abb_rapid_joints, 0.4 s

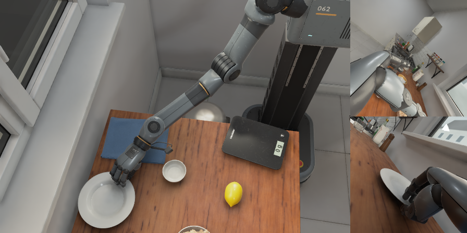R joints 16 19 48 52 -117 17 113, 602 -638 23, 46 -27 -84, 73 -43 54, 11, tips 17 32 122, 25 58 124, 6 61 125, -14 58 121. L joints 27 36 -9 121 -134 47 -89, 559 6 439, 28 -95 -13, -96 -28 -2, 96, tips 17 13 122, 29 -106 124, 6 -107 125, -18 -107 121. Torso joints 751. Camera 987 -324 1167, -50 -14 -85, -17 98 -6
T_ROB_R: MoveAbsJ [16.4,18.7,48.5,51.8,-117.3,16.9,113.1], vmax, fine, tool0;
T_ROB_R: g_MoveTo 10.8;
T_ROB_R: Set_thumb [17.0,32.2,122.4];
T_ROB_R: Set_index [24.5,58.0,124.0];
T_ROB_R: Set_middle [5.6,60.9,124.6];
T_ROB_R: Set_ring [-13.5,57.9,120.8];
T_ROB_L: MoveAbsJ [27.5,36.4,-9.4,120.9,-133.6,46.9,-88.6], vmax, fine, tool0;
T_ROB_L: g_MoveTo 96.0;
T_ROB_L: Set_thumb [16.8,12.6,122.0];
T_ROB_L: Set_index [29.1,-105.9,123.5];
T_ROB_L: Set_middle [5.6,-106.9,124.6];
T_ROB_L: Set_ring [-18.0,-107.0,121.0];
Set_torso [751.2];

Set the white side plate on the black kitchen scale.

T_ROB_R: MoveAbsJ [15.8,17.9,49.3,56.2,-120.9,18.4,117.1], vmax, fine, tool0;
T_ROB_R: g_MoveTo 0.0;
T_ROB_R: Set_thumb [18.1,41.2,120.1];
T_ROB_R: Set_index [24.0,52.1,122.1];
T_ROB_R: Set_middle [5.6,56.9,123.6];
T_ROB_R: Set_ring [-13.6,56.9,120.8];
T_ROB_L: MoveAbsJ [27.3,36.5,-9.2,121.1,-133.4,46.9,-88.6], vmax, fine, tool0;
